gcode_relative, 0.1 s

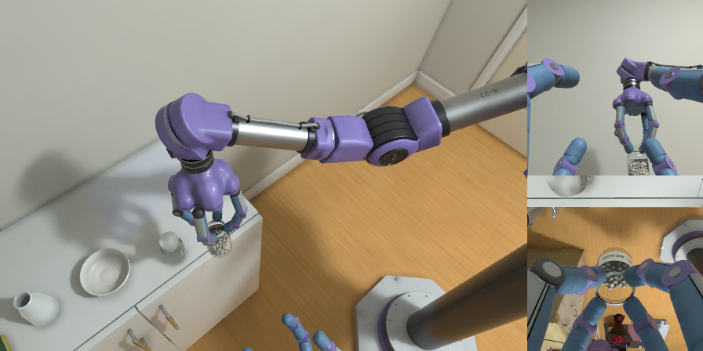R 751 -251 218, -4 25 -97, -94 32 12, 35, tips 0 -27 178, 26 0 178, 0 27 179, -28 0 179. L 682 29 279, 27 -72 64, -87 10 48, 109, tips 0 64 179, 64 0 179, 0 -65 179, -64 0 179. Camera 756 103 960, -16 -51 -84, -97 25 3

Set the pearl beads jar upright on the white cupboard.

T1 G91 G1 X-4.0 Y-12.8 Z-9.7 A-1.7 B-1.0 C3.4 S20.2
T2 G91 G1 X0.0 Y0.0 Z0.0 A0.0 B0.0 C0.0 S109.8
